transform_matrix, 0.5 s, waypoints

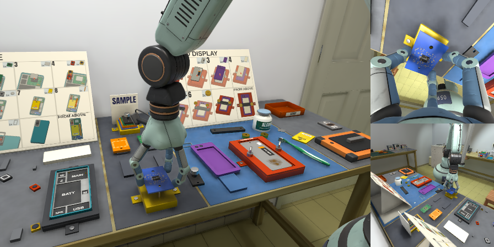R 392 -71 55, 0 -1 -100, -76 -65 1, 61, tips 0 -54 147, 27 16 147, -26 16 147. Camera 210 358 393, 28 -87 -41, -95 -32 4
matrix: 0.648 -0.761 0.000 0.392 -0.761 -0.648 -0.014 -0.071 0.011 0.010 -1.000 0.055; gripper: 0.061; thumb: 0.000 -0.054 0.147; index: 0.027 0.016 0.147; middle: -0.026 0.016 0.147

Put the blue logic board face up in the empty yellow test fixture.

matrix: 0.660 -0.752 0.000 0.391 -0.752 -0.660 -0.005 -0.071 0.004 0.003 -1.000 0.045; gripper: 0.047; thumb: 0.000 -0.048 0.147; index: 0.025 0.013 0.146; middle: -0.025 0.013 0.146
